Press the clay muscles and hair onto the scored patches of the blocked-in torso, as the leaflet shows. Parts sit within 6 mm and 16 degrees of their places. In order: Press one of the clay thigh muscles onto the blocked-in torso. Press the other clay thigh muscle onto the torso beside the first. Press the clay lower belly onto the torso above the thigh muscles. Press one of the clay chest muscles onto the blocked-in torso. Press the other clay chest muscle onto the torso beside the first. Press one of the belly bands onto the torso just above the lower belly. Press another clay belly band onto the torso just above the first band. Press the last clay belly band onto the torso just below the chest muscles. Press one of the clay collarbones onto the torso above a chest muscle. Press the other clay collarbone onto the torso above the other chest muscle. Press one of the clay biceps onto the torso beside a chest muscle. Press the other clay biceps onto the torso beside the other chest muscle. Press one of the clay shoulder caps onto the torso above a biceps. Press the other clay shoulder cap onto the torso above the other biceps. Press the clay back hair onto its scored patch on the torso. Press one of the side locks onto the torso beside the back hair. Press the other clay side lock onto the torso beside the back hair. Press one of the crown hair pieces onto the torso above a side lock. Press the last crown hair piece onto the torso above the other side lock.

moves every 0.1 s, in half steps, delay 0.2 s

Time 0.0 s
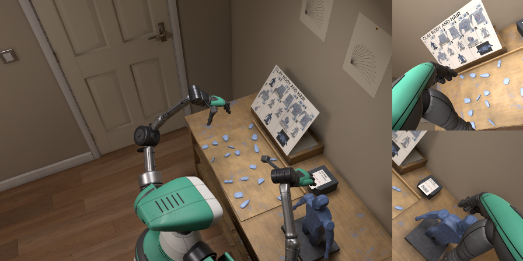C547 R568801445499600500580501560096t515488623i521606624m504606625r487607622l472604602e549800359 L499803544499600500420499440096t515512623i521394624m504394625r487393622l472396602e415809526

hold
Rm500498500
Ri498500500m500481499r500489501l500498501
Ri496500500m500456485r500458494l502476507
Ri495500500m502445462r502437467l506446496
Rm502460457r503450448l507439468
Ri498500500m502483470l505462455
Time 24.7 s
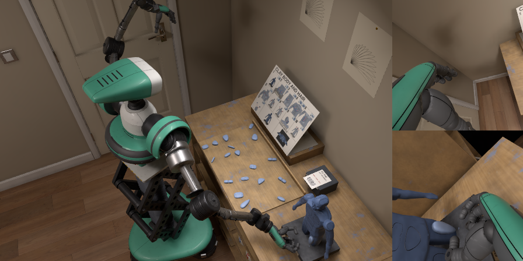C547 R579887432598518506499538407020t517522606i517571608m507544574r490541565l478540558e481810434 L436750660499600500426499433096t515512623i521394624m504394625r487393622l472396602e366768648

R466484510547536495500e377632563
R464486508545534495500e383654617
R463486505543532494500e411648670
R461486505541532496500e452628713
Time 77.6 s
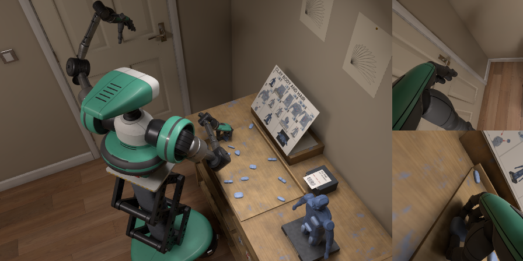C547 R506906600512597477587500549017t517524606i517569607m506544569r490540560l479539555e495843516 L388750646499600500454499411096t515512623i521394624m504394625r487393622l472396602e327768610

Rt501504499i501495499m500500497r500501499l500501499
R500492500t501505498r499501498l500501498
R501484498i501494498m500501498
R502472499i500495498m500501498
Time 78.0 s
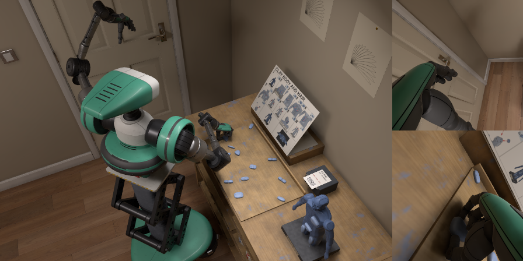C547 R506906600512597477587500549017t517524607i517569607m507544565r490541559l479540553e495843516 L388750646499600500454499411096t515512623i521394624m504394625r487393622l472396602e327768610

R504466495502502501500t500502499i500497499r500501499l500501499e517492493
R510468488507508506500m500500501r500501500l500500501
R517478478509514513500m500500502r500501501
R521484473512522522500m500500503r500500502l501499502
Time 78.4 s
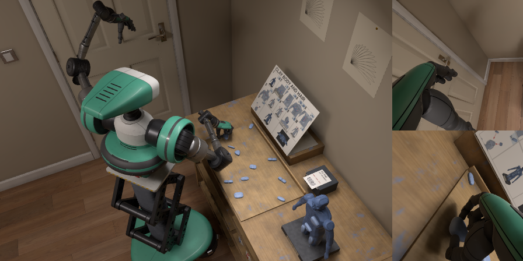C547 R506900599512597478587500548017t517524606i517569607m507545563r490542557l478541551e497843515 L388750646499600500454499411096t515512623i521394624m504394625r487393622l472396602e327768610

R524484468516530530500
R534478456521536535500
R543472440524540539500
R552466426528544540500
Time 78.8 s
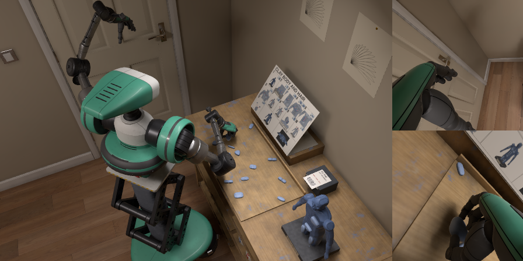C547 R510897594492599488594512533017t517524607i517569607m506544566r490542559l479540553e500842507 L388750646499600500454499411096t515512623i521394624m504394625r487393622l472396602e327768610

R557462415528544538500t500503499i501496499m500500499r500501499l500501499
R560456405529544536500t500504498i501495498m500500498r500501498
R562454400529544534500t500505498i501494498m500500497l500501498e502464375
R560454397530542532500r500501498
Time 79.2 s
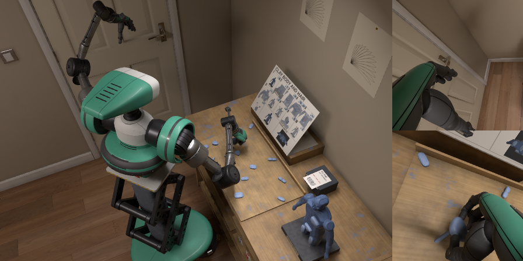C547 R520889579465593514594534508017t517524607i517569608m506545566r490542558l479541553e504840488 L388750646499600500454499411096t515512623i521394624m504394625r487393622l472396602e327768610

R559456395528542531500
R556456391528542531500
R554460389527540529500
R551464388527540529500
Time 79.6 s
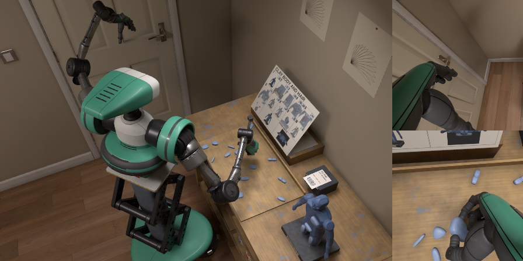C547 R532879559454577545583555490017t517525606i517568607m507545563r490543556l478542551e501834463 L388750646499600500454499411096t515512623i521394624m504394625r487393622l472396602e327768610

R547466385525540528500
R543470384525542528500
R540472382523542528500
R534476381523542528500
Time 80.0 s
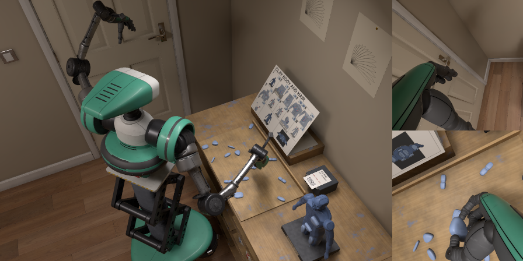C547 R542870537458557571565573480017t517525606i517568607m507545563r490543556l478542551e486834450 L388750646499600500454499411096t515512623i521394624m504394625r487393622l472396602e327768610

R532478380521542527500
R528480379520544529500
R526480378519544527500
R522484377517546526500
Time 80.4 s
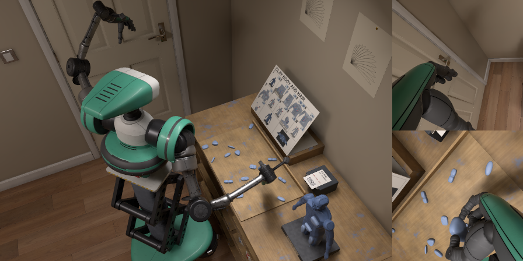C547 R550864513474537589543587476017t517525606i517568607m507545563r490543556l478542551e474835445 L388750646499600500454499411096t515512623i521394624m504394625r487393622l472396602e327768610

R522486379516548524500
R519486380516550522500
R519486380515550521500
R521486381513552519500
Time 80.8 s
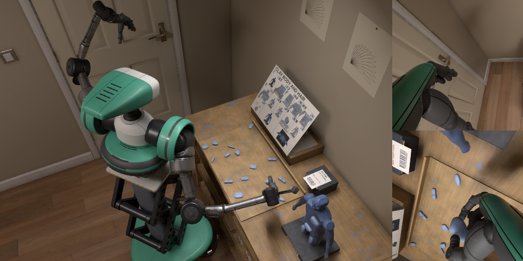C547 R556860488500523597518596477017t517525606i517568607m507545563r490543556l478542551e467835443 L388750646499600500454499411096t515512623i521394624m504394625r487393622l472396602e327768610

R523484384514554515500t500503499i501496499
R526482387514558510500t500504499i501495499
R530478392513560506500t500503499i500496499
R535472404513558500500t500504498i500495498
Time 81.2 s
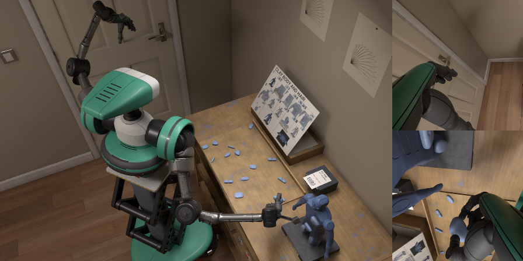C547 R562857463534515593499599484017t517525607i517569607m507545563r490543556l478542551e463834442 L388750646499600500454499411096t515512623i521394624m504394625r487393622l472396602e327768610

R539466420514556496500
R540468443513548491500t500505498i501494498
R539472468510540488500e497510511
R545480490505528489500
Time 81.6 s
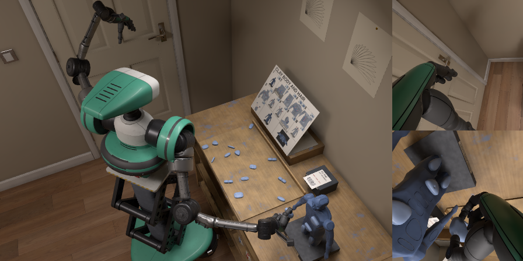C547 R571851444568507573494600495017t517525606i517568607m507545563r490543556l478542551e461834442 L388750646499600500454499411096t515512623i521394624m504394625r487393622l472396602e327768610

R547490504504516493500
R531496507t501504498i501495498m500501499
R511500503501502498500t501503499i501496499
Rt500501499i500498499m500500501r500499501
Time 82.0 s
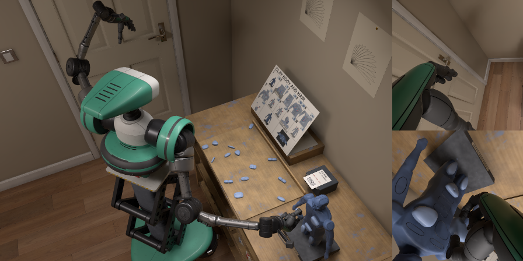C547 R580847441580500560500600501017t517525606i517568607m507545563r490543556l478542551e463836444 L388750646499600500454499411096t515512623i521394624m504394625r487393622l472396602e327768610

Rm500499503l500499501
Ri500497499r500499502l501499502
Rm500499502
R510500503499500502500
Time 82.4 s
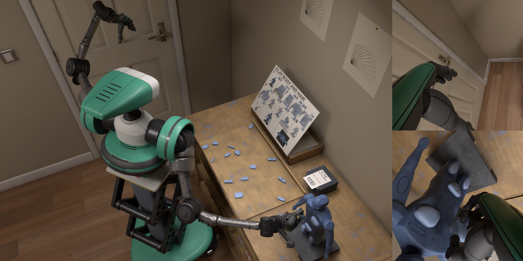C547 R581847442580499560501600500017t517525606i517569607m506544565r490542557l478541552e464836444 L388750646499600500454499411096t515512623i521394624m504394625r487393622l472396602e327768610

R525498508499500504500
R534496510
R531498509
R524500509499500502500
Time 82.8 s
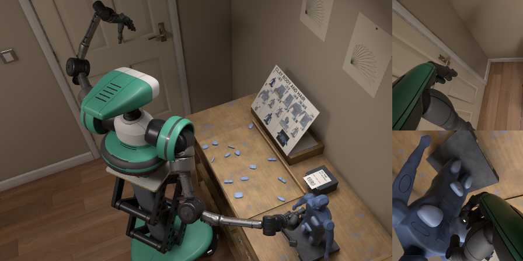C547 R584847443580501560499600500017t517525606i517569607m506544566r490542558l479541553e466835444 L388750646499600500454499411096t515512623i521394624m504394625r487393622l472396602e327768610

R520500508
R517498507
hold
Rt500502500m500500501r500500501
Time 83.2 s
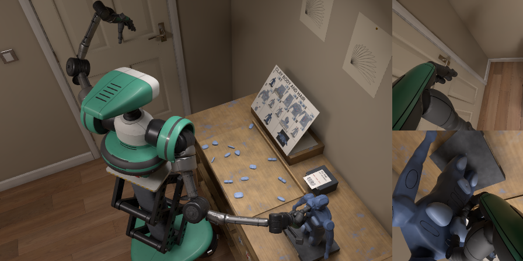C547 R589847444580502560498600500017t517525606i517569607m506544566r490542558l479541553e471834444 L388750646499600500454499411096t515512623i521394624m504394625r487393622l472396602e327768610

Ri501495499m500501500r499500500
Rt501503499m500501499r500500499l500501499
Rt500502500i500497500m500500499l500500499
R504498501t501500500i500500501m500499500r501500500l500499500
R502500501t500499500i500501500r500500501l500499501
Rt500498500i500502500
Rt500497500i500503500
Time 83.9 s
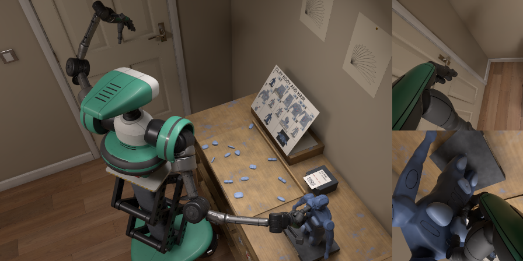C547 R589847444580502560498600500017t517525606i517569607m506544565r490542558l478541553e471834444 L388750646499600500454499411096t515512623i521394624m504394625r487393622l472396602e327768610

Rt500496500i500503500
Rt499496500i499504500
Rt499496501i499504501
Ri499504501
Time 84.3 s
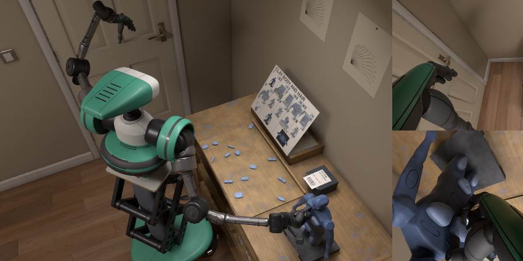C547 R589847444580502560498600500021t516522606i517571606m506544566r490542559l478540553e471834444 L388750646499600500454499411096t515512623i521394624m504394625r487393622l472396602e327768610

hold
Rt501498500
Rt501499500
hold
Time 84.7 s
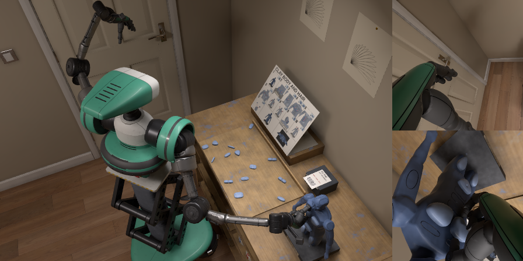C547 R589847444580501560498600500026t516519606i516575607m506544566r490542559l478540553e471834444 L388750646499600500454499411096t515512623i521394624m504394625r487393622l472396602e327768610

Rt501501500i500499501m500500508r500498507l501499506
Rt500504500i500496500m500500506r500499504l501499504
R498498501t501506499i501495499m500501500r499500500l500501500
R489498497m500500497r500500497l501500497
R476500491t500497500i500503501m500500504r500500502l500500502
R464500487i499503502r500500502l500499504
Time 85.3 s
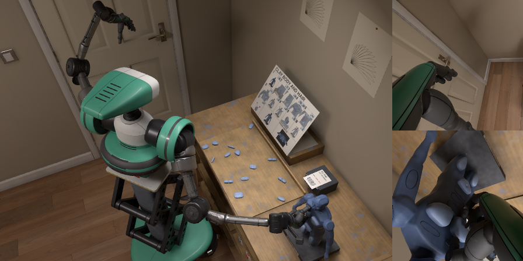C547 R589847444580501560499600500021t516522606i517572606m506544571r490541563l479540557e471834444 L388750646499600500454499411096t515512623i521394624m504394625r487393622l472396602e327768610

R456498487499498498500t498490504i498508504r500500502
R453496488497494495500t498492505i498507505r500500502
R457498496494484492500t499494504
R465496504489474488500r500500502
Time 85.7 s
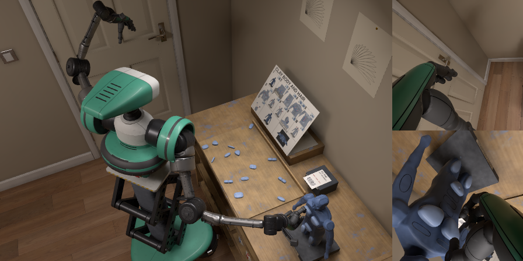C547 R582847442580501560499600499026t516518607i516575608m506544574r490541564l478539559e466835444 L388750646499600500454499411096t515512623i521394624m504394625r487393622l472396602e327768610

R474496517482462482500
R478494531480452477500
R477492541476448474500
R476490545475446472500
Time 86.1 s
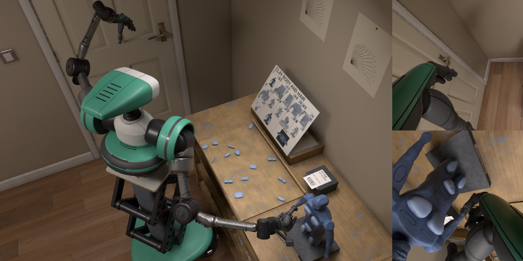C547 R574846443568500573508599492035t515512611i515581612m506544575r490540566l478539559e461835443 L388750646499600500454499411096t515512623i521394624m504394625r487393622l472396602e327768610

R472488550474444469500
R472488552476444468500
R473490556476446468500
R471492560476446468500
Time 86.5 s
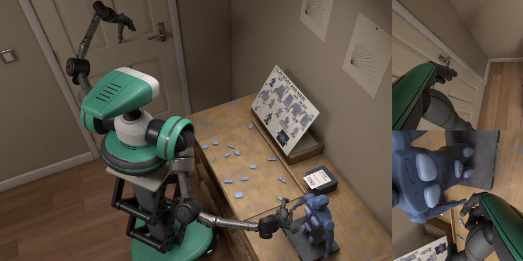C547 R568844453537504593532593483035t515512611i515581612m506544575r490540566l478539559e463834442 L388750646499600500454499411096t515512623i521394624m504394625r487393622l472396602e327768610

R468494565475446465500
R467494567477446466500
R468496572477446466500
R469498574479444466500
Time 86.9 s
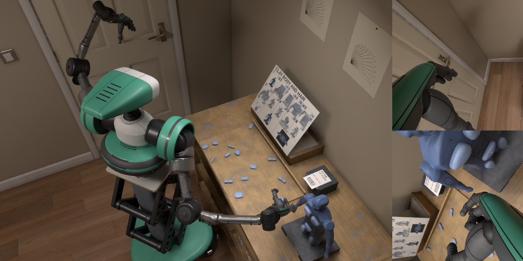C547 R560843466501516599559579486035t515512611i515581612m506544575r490540566l478539559e464834442 L388750646499600500454499411096t515512623i521394624m504394625r487393622l472396602e327768610

R469504576479444466500
R470506579481444467500
R469508581483444468500
R469510583483444468500
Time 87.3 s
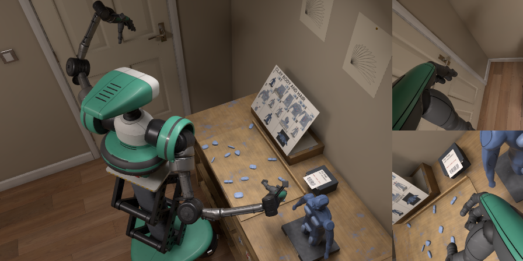C547 R552844481470535589579561503035t515512611i515581612m506544575r490540566l478539559e465835443 L388750646499600500454499411096t515512623i521394624m504394625r487393622l472396602e327768610

R470514585485442468500
R470516585486442471500
R471520583488442471500
R471524581488440471500
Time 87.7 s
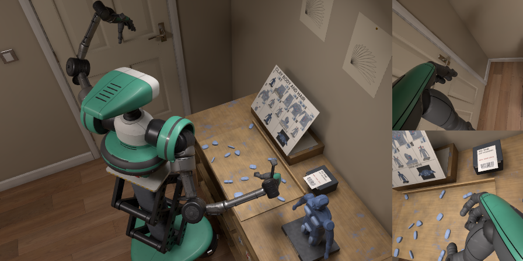C547 R545847497448554566585544531035t515512611i515581612m506544575r490540566l478539559e470835444 L388750646499600500454499411096t515512623i521394624m504394625r487393622l472396602e327768610

R471526581492440472500
R470528579494440473500
R471530575495438474500
R470532570497438474500
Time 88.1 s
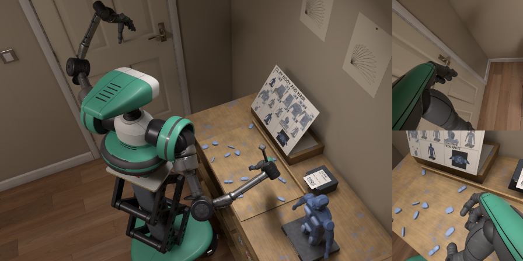C547 R538852513438570536572531562035t515512611i515581612m506544575r490540566l478539559e478834446 L388750646499600500454499411096t515512623i521394624m504394625r487393622l472396602e327768610

R470534566501438477500
R469534560502438480500
R469534553504436480500
R469534547506436481500
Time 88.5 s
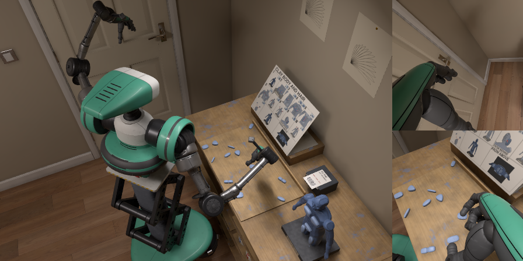C547 R532860526442581507542522588035t515512611i515581612m506544575r490540566l478539559e488833450 L388750646499600500454499411096t515512623i521394624m504394625r487393622l472396602e327768610

R467536540508436481500
R467536534510436482500
R467536526512436483500
R465534519513436485500
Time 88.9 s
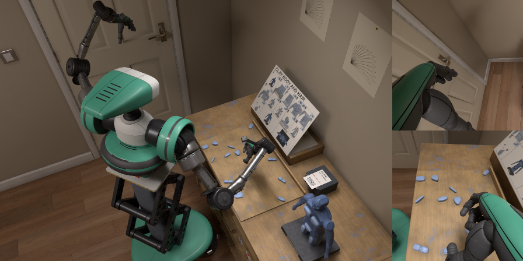C547 R526867536456589486500516599035t515512611i515581612m506544575r490540566l478539559e497831455 L388750646499600500454499411096t515512623i521394624m504394625r487393622l472396602e327768610

R464534510514436488500
R466534502514436488500
R466534494516436490500
R466534488517436491500
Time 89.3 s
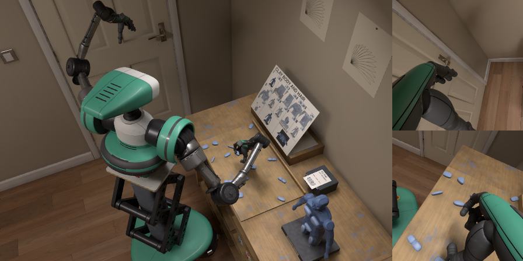C547 R519875539475594478457510590035t515512611i515581612m506544575r490540566l478539559e502830459 L388750646499600500454499411096t515512623i521394624m504394625r487393622l472396602e327768610

R467534479517436493500
R467536471519436493500
R470536462518436495500
R474538455518436497500
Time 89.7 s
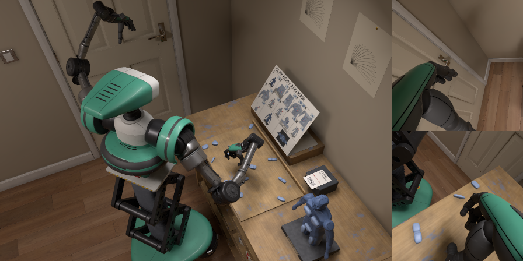C547 R513882537491598481422505562035t515512611i515581612m506544575r490540566l478539559e503830460 L388750646499600500454499411096t515512623i521394624m504394625r487393622l472396602e327768610

R481538452517442499500
R487536454515448500500
R492538464512460502500
R494542477508470502500
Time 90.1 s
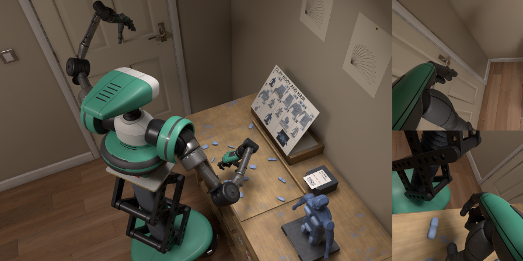C547 R508890529500600493403502523035t515512611i515581612m506544575r490540566l478539559e502828456 L388750646499600500454499411096t515512623i521394624m504394625r487393622l472396602e327768610

R495534488506482502500
R499516498
hold
hold
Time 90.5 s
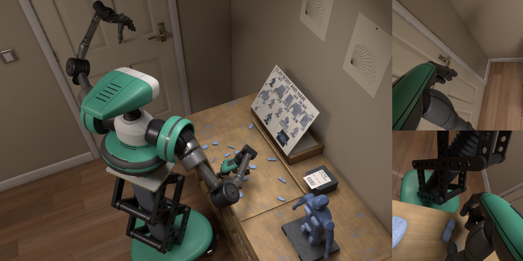C547 R506898524500600499400500500035t515512611i515581612m506544575r490540566l478539559e501827455 L388750646499600500454499411096t515512623i521394624m504394625r487393622l472396602e327768610

R498500499
R499510496500504500500
R498520493500506500500
R497524495
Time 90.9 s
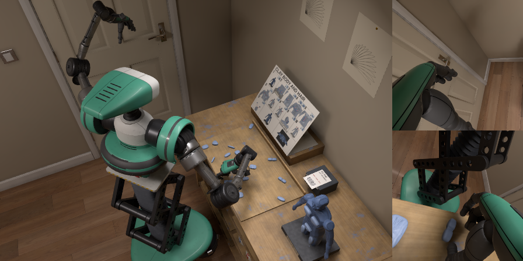C547 R506899524500600500400500500035t515512611i515581612m506544575r490540566l478539559e501827455 L388750646499600500454499411096t515512623i521394624m504394625r487393622l472396602e327768610

R499522498
R500520500
R500516500
hold
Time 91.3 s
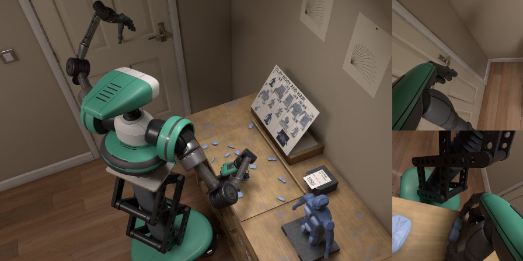C547 R506904523500600500400500502035t515512611i515581612m506544575r490540566l478539559e500829455 L388750646499600500454499411096t515512623i521394624m504394625r487393622l472396602e327768610

R500506500501500498500
hold
hold
R502506499i500501501
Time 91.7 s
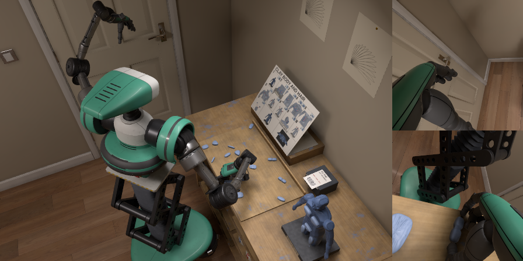C547 R506905523500600500400500502035t515512611i515581611m506544575r490540566l478539559e500829456 L388750646499600500454499411096t515512623i521394624m504394625r487393622l472396602e327768610

R504508499t501503496i501498496
Rt501505496i501495496
Ri501494497
Rt501505499i501495500
Rt500502500i500499500
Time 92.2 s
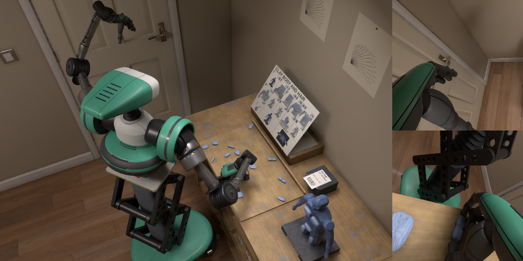C547 R506906523500600500400500502029t516516607i516578608m506544575r490540566l478539559e500829456 L388750646499600500454499411096t515512623i521394624m504394625r487393622l472396602e327768610

Rt500503499i500498499m500500499r500500499
Rt500505499i501495499m500500497r500500497l501500498
Rt500506498i501494498
Rt500506499m500500497r500500497l501501497
Rt501507499i501493499m500500497r500500497
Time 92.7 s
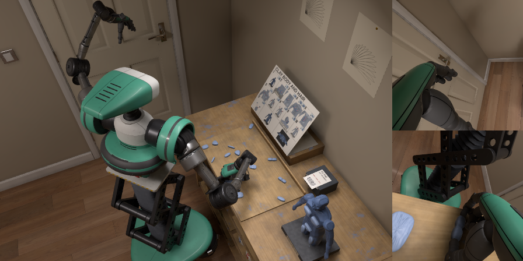C547 R506906523500600500400500502027t516518607i516576607m506544573r490540564l479539558e500829456 L388750646499600500454499411096t515512623i521394624m504394625r487393622l472396602e327768610

Rm500500497r500500497l500500498
Rt501506499i501494499m500500497r500500497l500500498
Rt500506499m500500497r500500497l500500498
hold
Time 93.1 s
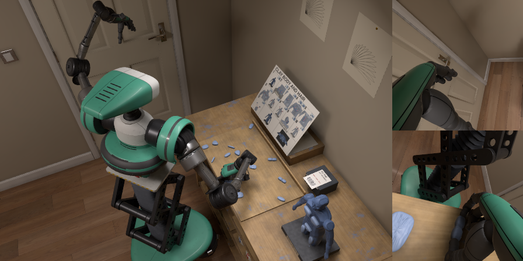C547 R506906523500600500400500502026t516519607i517575607m507544569r490540561l479540555e500829456 L388750646499600500454499411096t515512623i521394624m504394625r487393622l472396602e327768610

Rm500500497r500501498l500501498
hold
hold
Rm500501498r499501499l500501499
hold
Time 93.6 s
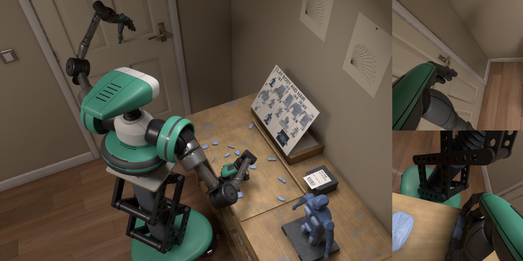C547 R506906523500600500400500502026t516519607i517575607m507544565r490541558l479541552e500829456 L388750646499600500454499411096t515512623i521394624m504394625r487393622l472396602e327768610

hold
R500492500
R500482500
R502470501r500501499l500500499
R506464500
R513468500502510499500
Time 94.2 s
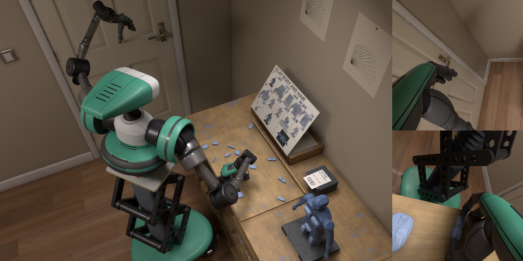C547 R506904523500600500400500502026t516519607i517575608m507545563r490542557l478542552e500829455 L388750646499600500454499411096t515512623i521394624m504394625r487393622l472396602e327768610

R521474500503524497500
R527478500505538497500
R534480500504546499500
R543480496506556500500
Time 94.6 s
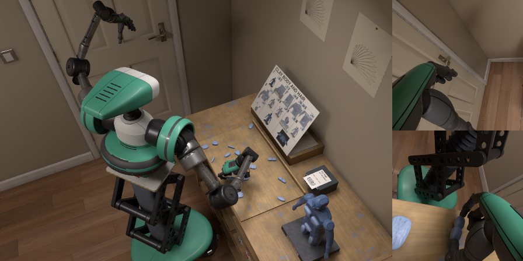C547 R509898523502600501401501510026t516519607i517575608m507545563r490543556l478542551e499827452 L388750646499600500454499411096t515512623i521394624m504394625r487393622l472396602e327768610

R552476493508562502500
R560474487510564507500
R566470482511564512500
R568468475512564516500
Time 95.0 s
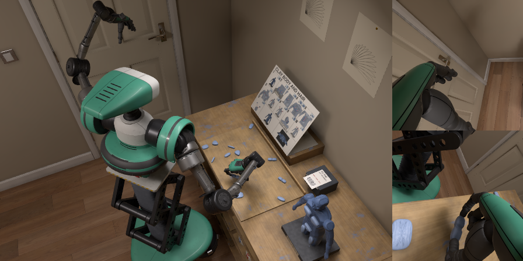C547 R518893522502600505412500547026t516519607i517575608m507545563r490543556l478542551e492828448 L388750646499600500454499411096t515512623i521394624m504394625r487393622l472396602e327768610

R569464466513562519500
R565464457515560521500
R563462450514560523500
R559462443515558527500
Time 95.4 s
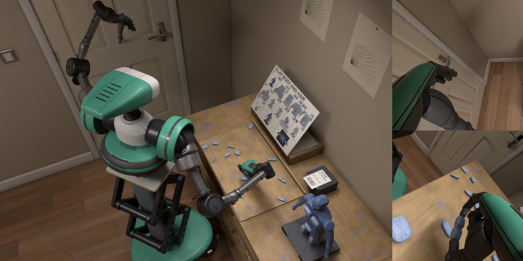C547 R531887518495599514442486580026t516519607i517575608m507545563r490543556l478542551e485830446 L388750646499600500454499411096t515512623i521394624m504394625r487393622l472396602e327768610

R556460438514556529500
R550462431516556530500
R545464426515556532500t501507498i500494498
R540466422515556532500e479494485
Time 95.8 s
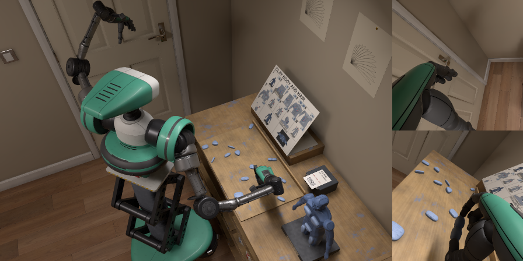C547 R543878507485595528484470594026t516519607i517575608m507545563r490543556l478542551e481832445 L388750646499600500454499411096t515512623i521394624m504394625r487393622l472396602e327768610

R537466419515556532500
R531470417515556532500
R527472416518556530500
R523476417518556530500
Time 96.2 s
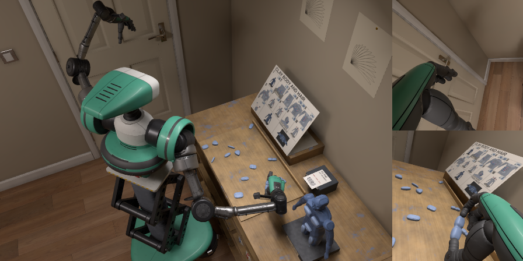C547 R552871492479586546529461587026t517519607i516575607m507545563r490543556l478542551e477831443 L388750646499600500454499411096t515512623i521394624m504394625r487393622l472396602e327768610

R521478417519556529500
R520482418519556527500
R518484420520556525500
R517488424522558523500e456500493
